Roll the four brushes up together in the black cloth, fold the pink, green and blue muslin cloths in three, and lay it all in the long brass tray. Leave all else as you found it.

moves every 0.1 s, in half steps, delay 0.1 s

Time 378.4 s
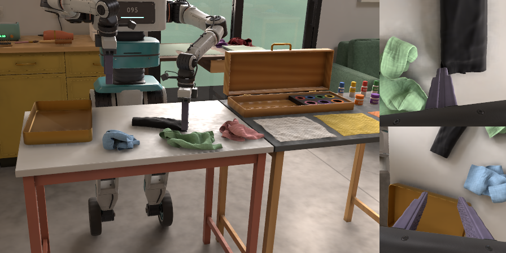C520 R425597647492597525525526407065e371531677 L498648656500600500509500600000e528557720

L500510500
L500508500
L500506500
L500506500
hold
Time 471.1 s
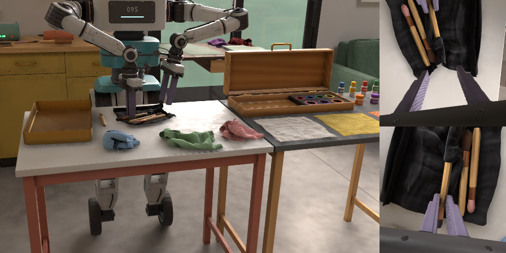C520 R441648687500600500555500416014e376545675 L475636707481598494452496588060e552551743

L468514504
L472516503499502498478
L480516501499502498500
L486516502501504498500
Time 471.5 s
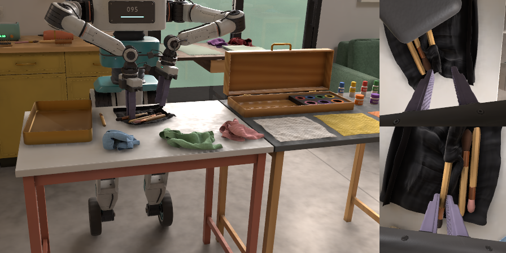C520 R441648687500600500555500416014e376545675 L468640708482598495454496589038e548553736

L492518500499502498500
L496520499
L498522501500500500500
L498522501e494506493
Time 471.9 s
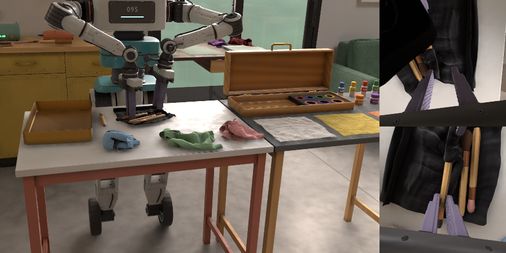C520 R441648687500600500555500416014e376545675 L467645708483598495455497589038e546556735

L498520499
L499516498
R500500500 L500514500
L500512500
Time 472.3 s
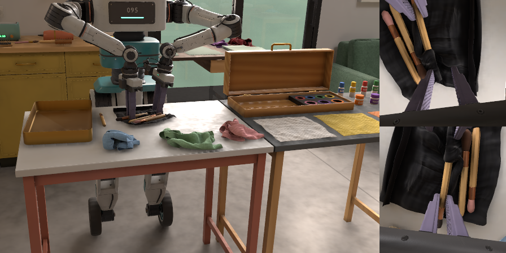C520 R441648687500600500555500416014e376545675 L466648708483599495455497589038e545557734

L500508500
hold
L502504501
hold
hold
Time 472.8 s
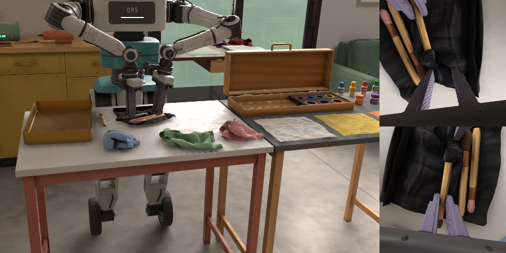C520 R441648687500600500555500416014e376545675 L466649708483598495455497589038e545557734

L500504500500500500492
hold
L502504499
hold
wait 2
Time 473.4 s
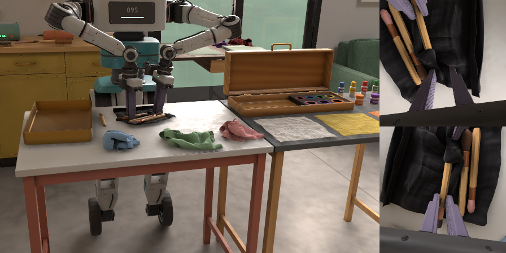C520 R441648687500600500555500416014e376545675 L467649708484598494455498589030e545557734

L501504502502500499492
hold
L500504500
hold
hold
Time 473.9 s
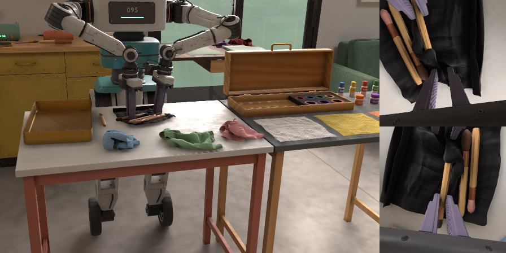C520 R441648687500600500555500416014e376545675 L467649708484599495455497589022e545557734

L501504502501500502493
hold
L501504502
L501504502502500499494
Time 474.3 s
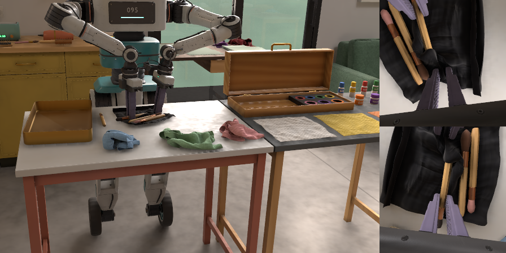C520 R441648687500600500555500416014e376545675 L467649708483598495455497590015e545558734

L500504500
hold
L502504501500500500500
hold
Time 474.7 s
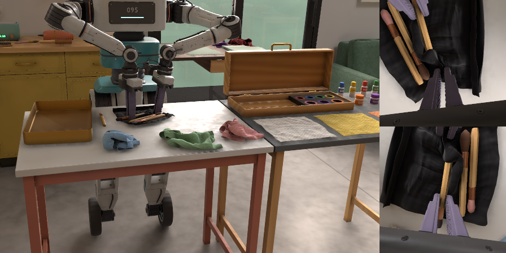C520 R441648687500600500555500416014e376545675 L467649708483598495455497589008e545557734

L500504500500500500495
hold
hold
hold
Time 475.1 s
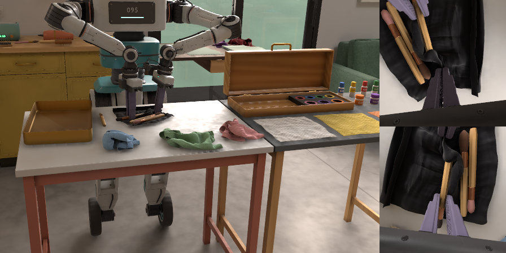C520 R441648687500600500555500416014e376545675 L467649707483598495455497589003e545557734

hold
L502506499500500500490
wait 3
L502504501
hold
L504500501
L508498500
L508496498
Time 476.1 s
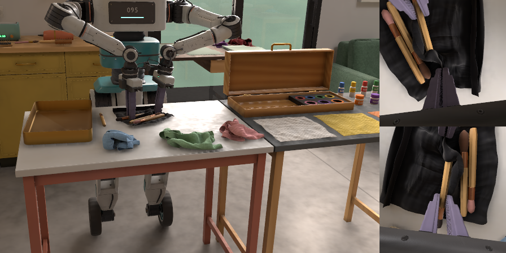C520 R441648687500600500555500416014e376545675 L467649707483598494455498589002e546557735

L506494498502500499500
L506496498
L504498499
hold
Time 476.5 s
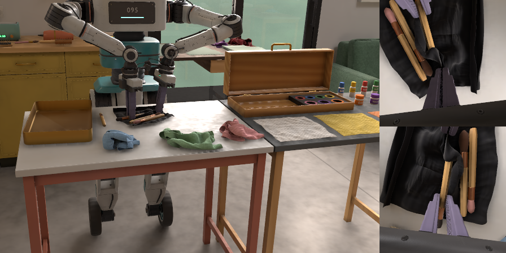C520 R441648687500600500555500416014e376545675 L468648707483598495455497589002e546556735

hold
L508500506
L515498510
L518498512
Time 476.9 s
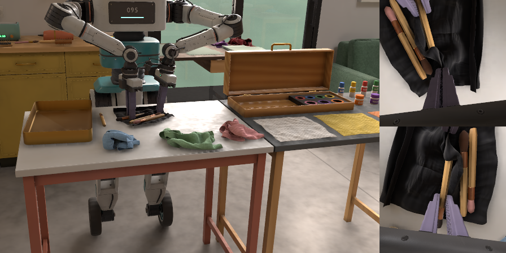C520 R441648687500600500555500417014e376545675 L470647708483598495455497589002e547556737

L518500512
L518502512
L513498509
L513498509
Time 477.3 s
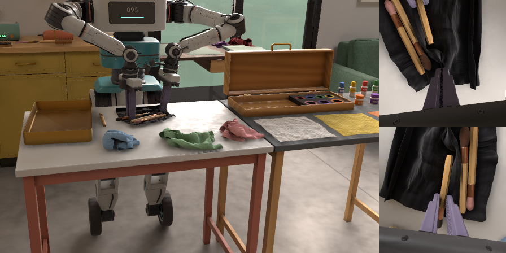C520 R441648686500600500555500416014e376545675 L473647710483598495455497589002e550556740

L512500507
L510500506
L508498506
L507498504
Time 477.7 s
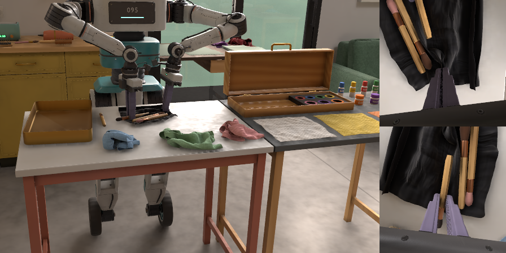C520 R441648686500600500555500416014e376545675 L475647712483598495455497589002e552555742

L505500505
L505500503
L505500503
hold
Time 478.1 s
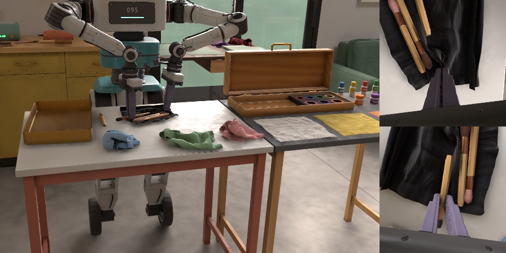C520 R441648686500600500555500416014e376545675 L477647712483598495455497589002e553555744

L501500502
hold
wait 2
R498476501 L502504501
R498454499 L505508503
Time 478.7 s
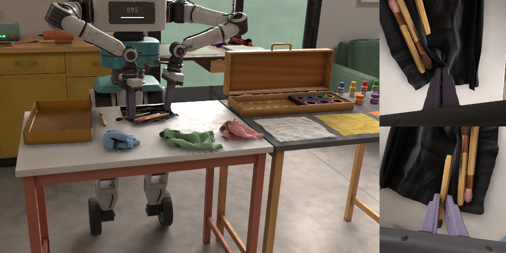C520 R441646687500600500555500416014e375544675 L477647713483599495455497589002e553555744

R495452497e486466502 L505508503
R493462498500498500500e490472503 L503506503500500500510
R491474496500486500500 L501504502500500500507
R486484495500472500500 L500504500500500500515
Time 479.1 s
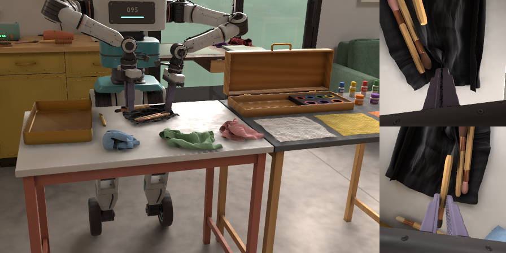C520 R439638686500600500559500419014e372538675 L478648713483598495455497589012e553556745

R480488493500466500500 L500502500
R473490491500464500500 L500500500500500500514
R470490489501466502500
R468492488501466502500 L500498500
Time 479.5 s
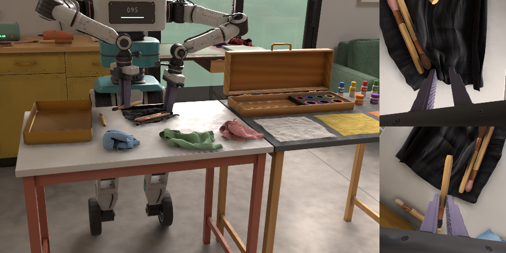C520 R434635684500600500578500437014e366537676 L478649713483598495455497589026e553556745

R468494488500466500500 L499488498
R468496490500466500500 L499478498
R473496491500466500500 L501466496e502474499
R479498491500466500500 L500456494500500500504
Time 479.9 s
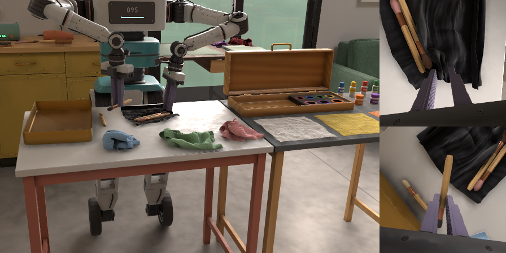C520 R426634682500600500593500463014e358536677 L478643712483598495455497589026e554553745

R481502493500466500500 L500456494
R484504494501468502500e490496503 L500462492500500500508
R488506495500468500500e492498502 L499472490501498498500
R490510494500468500500e490502501 L499480488502494493511
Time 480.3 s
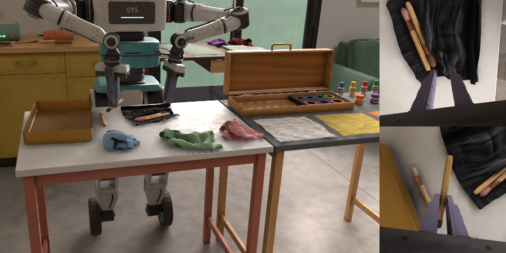C520 R423635680500600500599500488014e355536678 L478635710485599495454497589039e554548745

R486514495500468500500e490508501 L497484482502494493500
R488516495500470500500e496506501 L496484478504494493505
R491516496500470500500 L496484476504494493500
R493516498498468501500 L495486474502494493504
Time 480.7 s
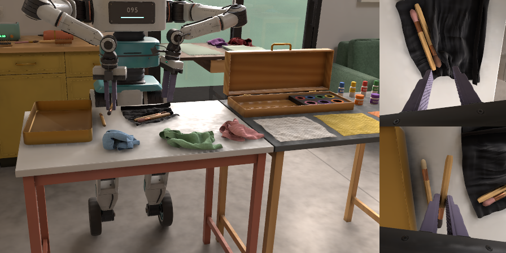C520 R421638679500600500600500508014e354537678 L477632706490599497450497587043e550546739

R495518497500468500500 L495488474502494493500
R498520499500470500500 L493490475502494493504
R498522501500482500500 L496492478502494493500
R500524500 L497492480502494493505
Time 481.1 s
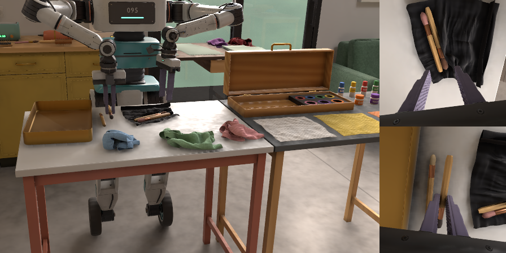C520 R420643679500600500596500529014e354540677 L476630701495600499446499584051e545544733

R502526499 L498494486502494491500
R500526500 L497498490502494493500
R498522501 L499500496501496496500
R500516500
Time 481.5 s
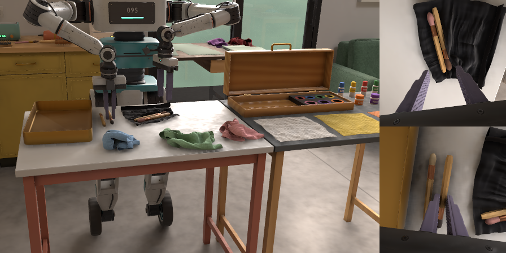C520 R420648679500600500596500529014e355543677 L475629699500600500443500582056e541543730

hold
hold
R500500500
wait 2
R500500500500500500510 L479508485500498500496
R500500500500500500507 L457514470500496500492
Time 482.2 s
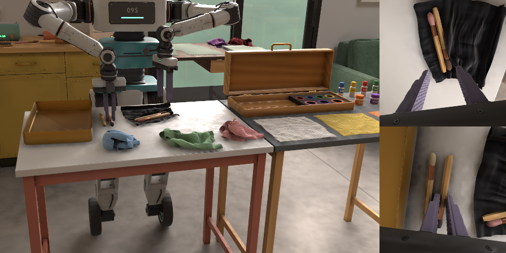C520 R420649679500600500596500529014e356544677 L475629698500600500443500582056e540543728

L450518466500496500500
R500498500 L455520471500494500488e453510465
R501484502 L462520475500494500500
R500468500 L469518477498494501496
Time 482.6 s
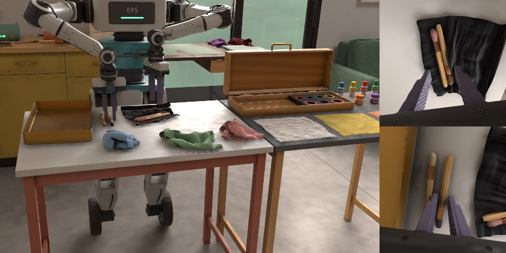C520 R420649679500600500596500529021e355543677 L465633692501600500439500580044e529546720

R500456500 L477520483498494501500
R498450501500502500500 L487522491500496500500
R499454498500514500500e487470506 L495524495
R497462497500526500503e495474505 L498528499
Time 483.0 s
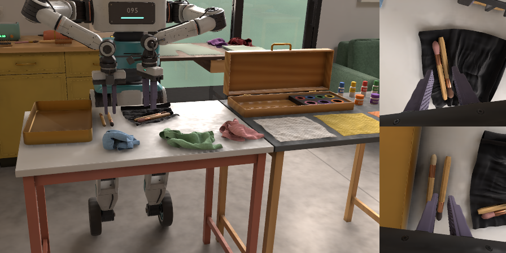C520 R420638679500600500597500524021e353537678 L460639688501600500437500577040e525549718

R495466495500530500500 L500532500
R492466494500532500500 L500532500
R491468490502532499500 L500530500
R488470487502532499500 L500528500498500501497
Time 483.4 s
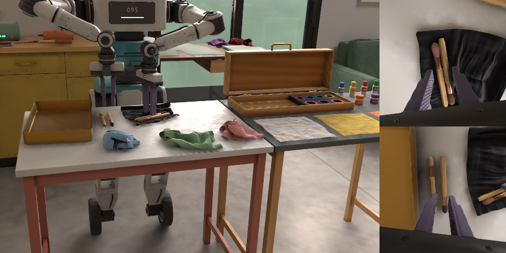C520 R419631678500600500600500504024e349533680 L460645688501600500437500577040e524553717

R486472485501532502500 L500520500
R485474483501532502500 L500512500
R483476482500532500500 L500506500
R481480482500528500503 L500504500
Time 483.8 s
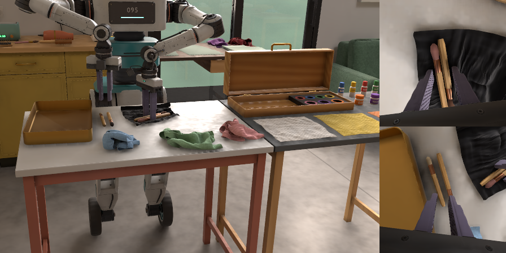C520 R416625674500600500598500479024e345531682 L460648688500600500437500577040e524555717

R489490489500516500500
R497498497500506500500
hold
R500500500
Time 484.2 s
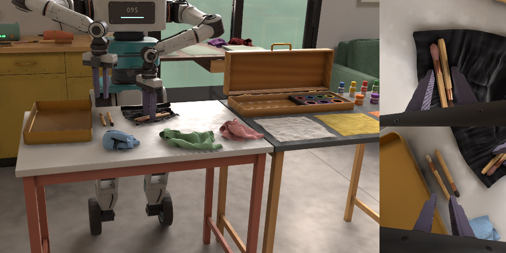C520 R414623673500600500595500468027e343530682 L460649688500600500437500577037e524555717

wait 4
L500500500500500500496
hold
hold
hold
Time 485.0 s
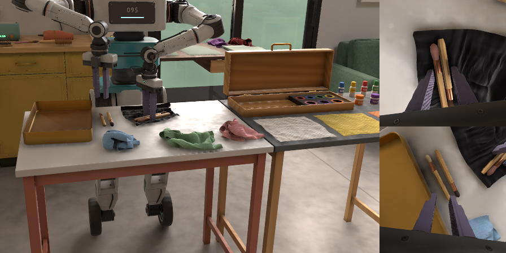C520 R414623673500600500595500468027e344530682 L460649688500600500437501577033e524555717

L500500500500498500496
hold
L500500500500500500496
hold
hold
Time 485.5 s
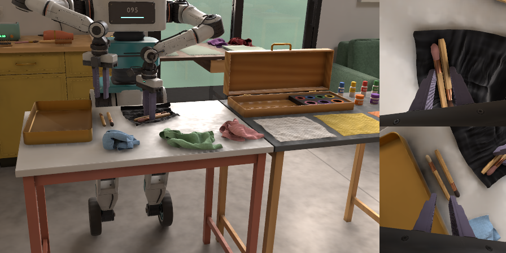C520 R414623673500600500595500468027e344530682 L460649688500600500436500577030e524555717

hold
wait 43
L500476500
L500454500
L500452500e504470501
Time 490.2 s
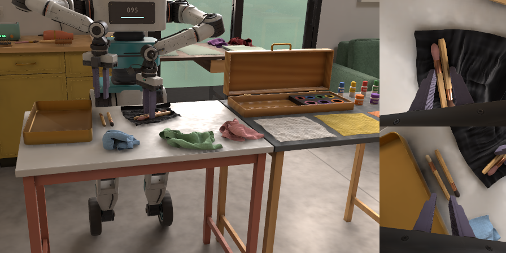C520 R414623673500600500595500468027e344530682 L460643688500600499436501577030e525553718

L502464501e504472501
L515474500502506499500
L532482502502512501500
L554486500501514502500
